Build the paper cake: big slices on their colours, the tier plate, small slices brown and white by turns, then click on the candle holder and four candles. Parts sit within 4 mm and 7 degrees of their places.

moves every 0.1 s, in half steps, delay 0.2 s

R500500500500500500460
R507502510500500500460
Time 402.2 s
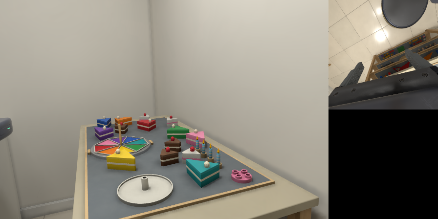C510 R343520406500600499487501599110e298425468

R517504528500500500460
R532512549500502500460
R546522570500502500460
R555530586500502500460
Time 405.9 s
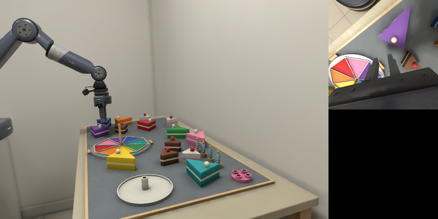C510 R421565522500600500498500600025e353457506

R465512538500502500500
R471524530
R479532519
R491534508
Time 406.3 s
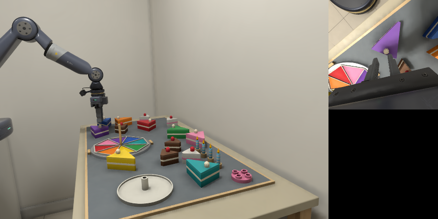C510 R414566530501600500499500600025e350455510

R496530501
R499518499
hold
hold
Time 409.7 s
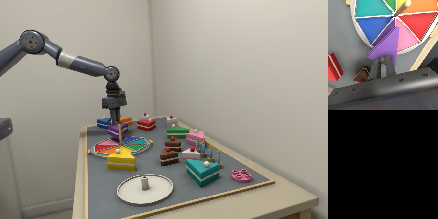C510 R439566509500600500445500416014e363471499

hold
hold
R499498499500498500500
R497498500
hold
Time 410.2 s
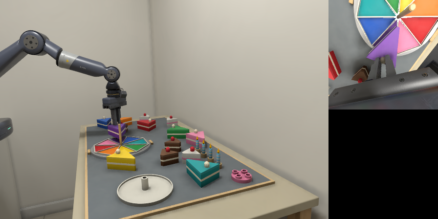C510 R439566509500600500446501416014e363471499

hold
hold
R502506487
R505512476
R505512479
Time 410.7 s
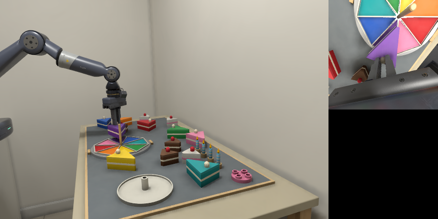C510 R439566509500600500447500415014e363471499

R502510487
R500510494
R499510499
R497510500
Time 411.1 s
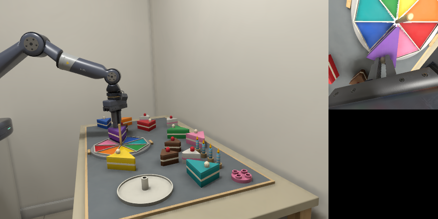C510 R440568506500600500447501415014e364473497

R497508500
hold
hold
R499500499500500500511
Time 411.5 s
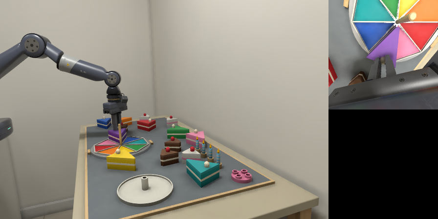C510 R440571506500600500447500415014e365474497

hold
hold
hold
R499494499
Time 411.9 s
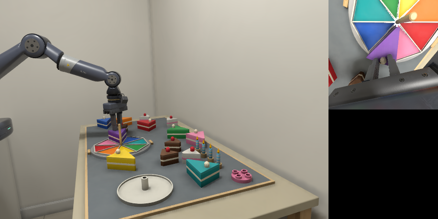C510 R440571506500600500447500415025e365474497

R499474499
R498454504
R499454525499500499500
R498466554496498496500
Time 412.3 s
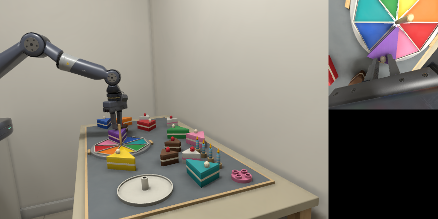C510 R440568506500600500447500415025e364473497

R501480589496498493500
R500492615495498491500
R500504629495498491500
R501508630496498490500
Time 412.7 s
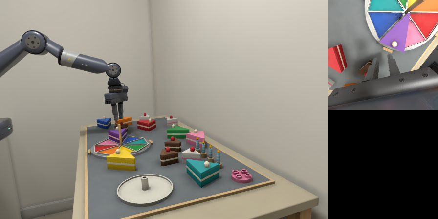C510 R441561520504600498448500415025e362470504

R503510620496498490500
R499512605495498491500
R499512572497500494500
R500508541499500496500
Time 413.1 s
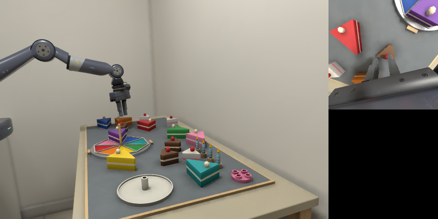C510 R441564548511599494449500414025e361477519

R499502517
hold
hold
hold
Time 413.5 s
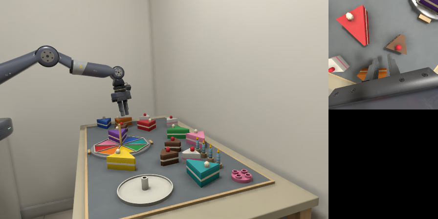C510 R442565557513599492449500414025e360483526

hold
hold
R499498496
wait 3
B502498500
B508493500
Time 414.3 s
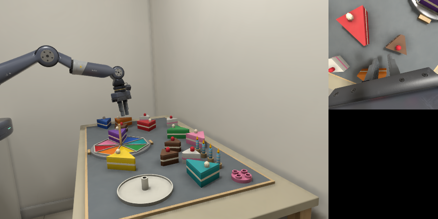C510 R442565556513599492449500414025e360483526

B517486500
B525478500
B533471500
B539466500
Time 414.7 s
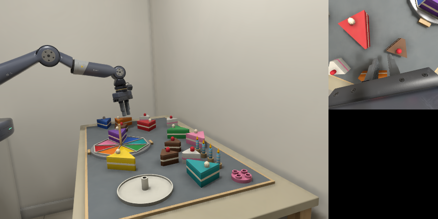C510 R445565554513599492449500414025e364483523

B544462500
B547459500
B549457501
B548458501
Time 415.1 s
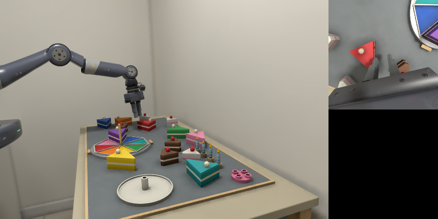C510 R464565542513599492449500414025e382483511

B547459500
B545461500
B540465500
B533471500
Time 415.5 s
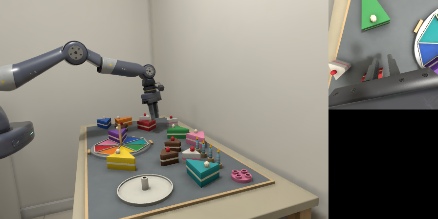C510 R487565527513599492449500414025e406483496

B526478500
B517485500
B508492500
hold
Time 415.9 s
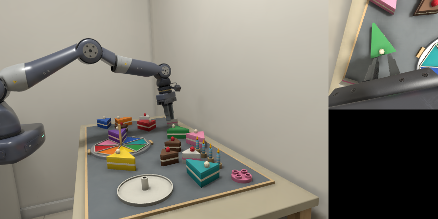C510 R504565515513599493449500414025e423483485

hold
hold
hold
hold
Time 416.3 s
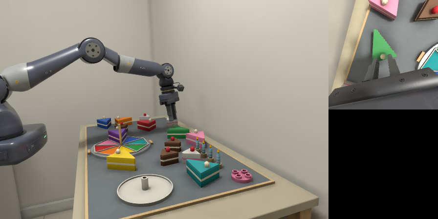C510 R506565514513599492449500414025e425483483

hold
R499500499
R499514499
R497528500
R497530500
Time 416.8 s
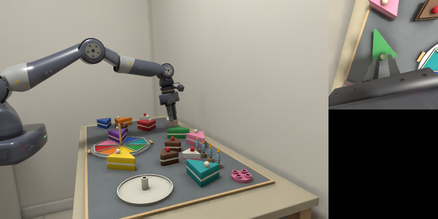C510 R506565514513599492449500414025e425483483

R499526501
R500518500
R499512499
hold
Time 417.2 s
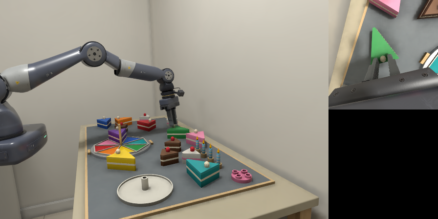C510 R506572515513599492449500414025e426487484

hold
hold
R499498499501500499495
hold
R497498497500500500495
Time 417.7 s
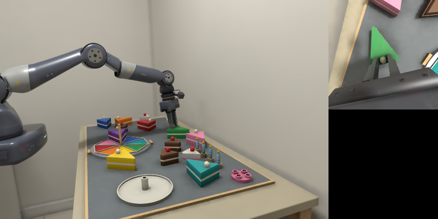C510 R506573515513599492449500414025e426488484

hold
R499498499500500500495
hold
R499498499500500500496
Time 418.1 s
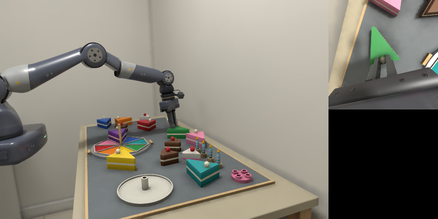C510 R506573515513599493449500414016e426487484

hold
R499494499500500500496
R499484499500500500505
R493476490500516500500
R483476475500542500500
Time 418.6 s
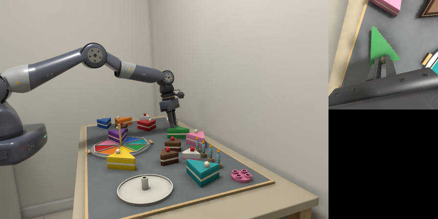C510 R506572515513599492449500414014e426487484

R473480462500564500500
R466482452500580500500
R462486451500588500500
R461488449500594500500
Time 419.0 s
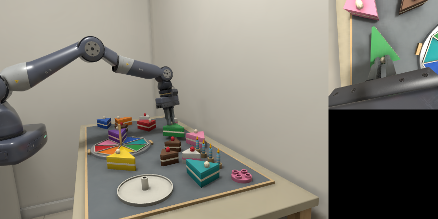C510 R502568509510599488422500437014e425481483

R462490451500592500500
R462492451500592500500
R461492452499594501500
R461492452500594503500
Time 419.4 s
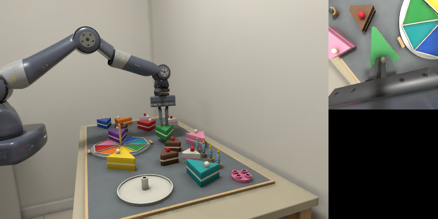C510 R493566497499599485401501510014e423472477

R462494453501592501500
R462494453500592500500
R462494456500592500500
R463494455500592500500
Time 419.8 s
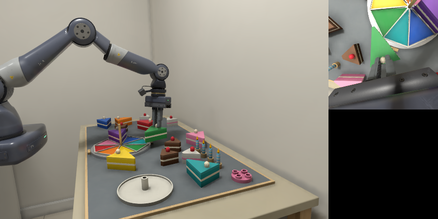C510 R485565487489599490431500572014e421465470

R465494453500592500500
R465496456500592500500
R466496458500590500500
R469498461500582500500
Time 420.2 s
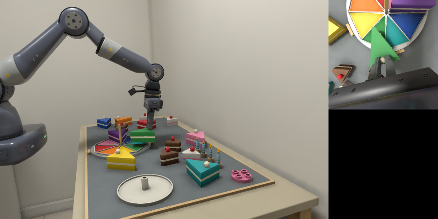C510 R477565478485599499494500600014e418458463

R476500468499564501500
R484502480499542501500
R492502488500522500500
R496500496
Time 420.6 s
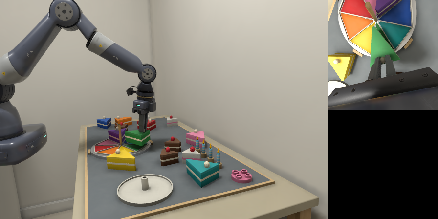C510 R473565471486599506539500592014e416453458

hold
R499498499500500500500
R499498499
R491502503
R481508509
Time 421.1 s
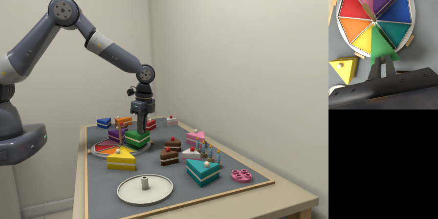C510 R472565471487599507545500589014e415453457

R480512511500502500500
R486512508
R493510504
R497510500
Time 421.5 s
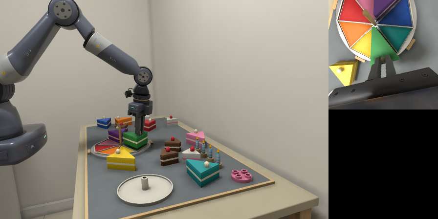C510 R469568473487599507546500589014e415452458

R497510497
R497508497
R499506499
hold
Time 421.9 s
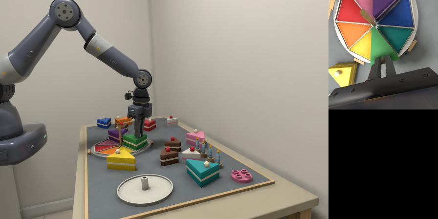C510 R469570473486599507546500589014e416453458

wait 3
R497500500
hold
hold
R497500500501500499511
hold
R499500499500500500500
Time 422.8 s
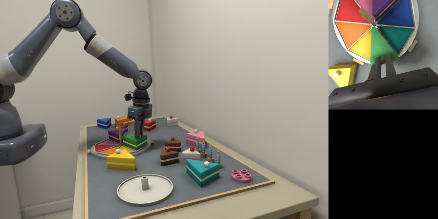C510 R469571473487599507546500589014e416454458

hold
R499486499
R497464500
R493454490
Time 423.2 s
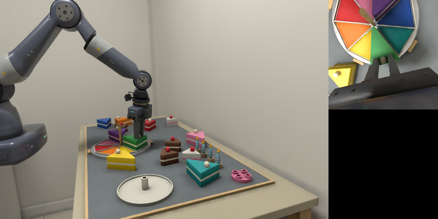C510 R469571473487599507546500589025e416454458

R486458470499500496500
R477472445497500494500
R467486427496502493500
R462500415495502491500
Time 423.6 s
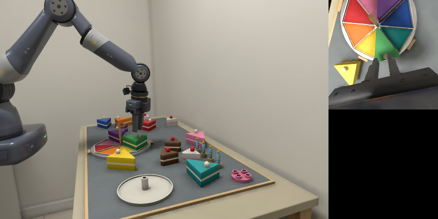C510 R467562469489599506546500589025e410446455

R460506407493502490500
R459514409493502490500
R463520419495502491500
R474526442496500493500
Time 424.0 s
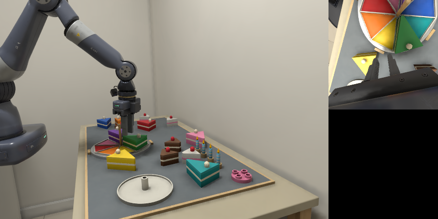C510 R459563450496600503547500588025e404441446

R484536465
R494540484
R497536494
R499524499
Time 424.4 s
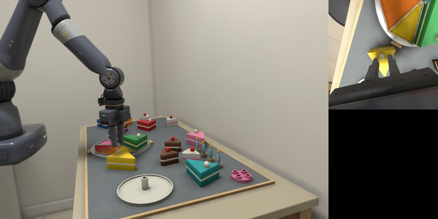C510 R454570439500600500548500588025e406442442

R497510500
hold
hold
hold
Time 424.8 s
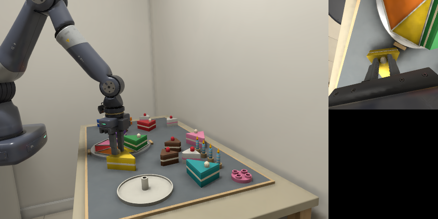C510 R453574439500600500548500588025e408444442

R500500500500502500495
hold
R499498499500500500495
hold
R499498499499500499495
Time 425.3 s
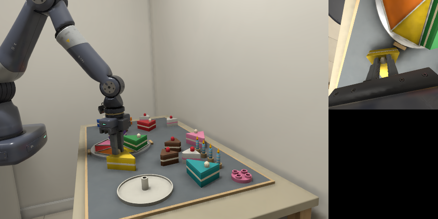C510 R454574439500600500548500588020e408444442

hold
R499500501500500500500
hold
R497488500500500500496
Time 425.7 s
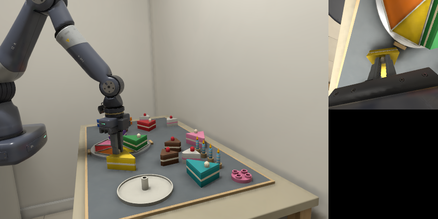C510 R454574439500600500548500588014e408444442

R499464499500500500505
R500448503500482500500
R501444513500448500500
R502450520500424500500
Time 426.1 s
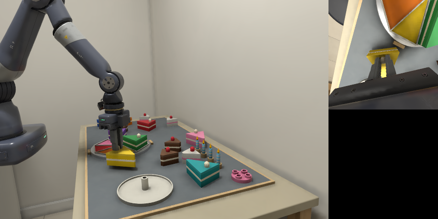C510 R454569439500600500547500589014e405442442

R502454523500412500500
R501458521501408501500
R503460521500406500500
R503464521500408500500
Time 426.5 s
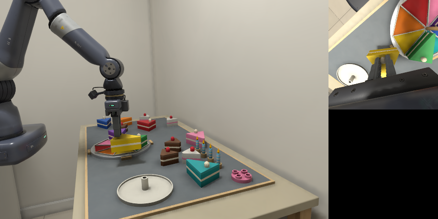C510 R454557444500600500481500598014e397436445

R502466523500408500500
R502470523500408500500
R502474523500406500500
R502482520500406500500
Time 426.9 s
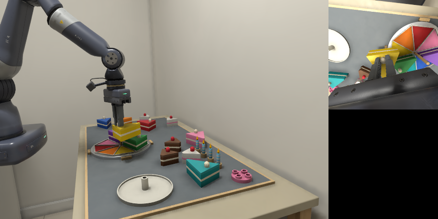C510 R455551448500600499428501570014e394434447

R503488521500406500500
R503504521500408500500
R502524520500408500500
R501548518500420500500
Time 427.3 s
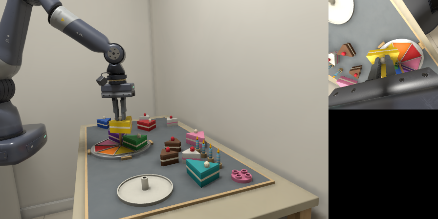C510 R456547453500600499400501506014e392433449

R501572513500442500500
R501572507501468499500
R500556503501486499500
R497530500
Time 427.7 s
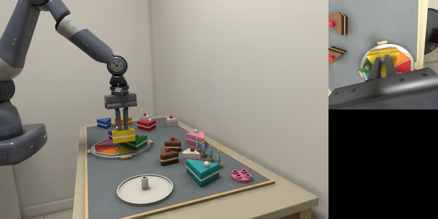C510 R457562457501600499411500454014e401439451

R499512499
hold
R499498499
hold
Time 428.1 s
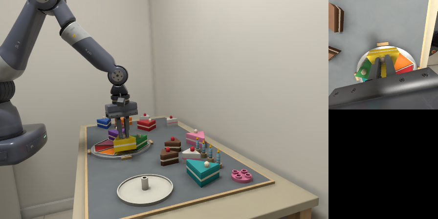C510 R457566457501600500412501453014e404441452

hold
R494504511
R489510521500502500500
R491512519
R495512510500500500500
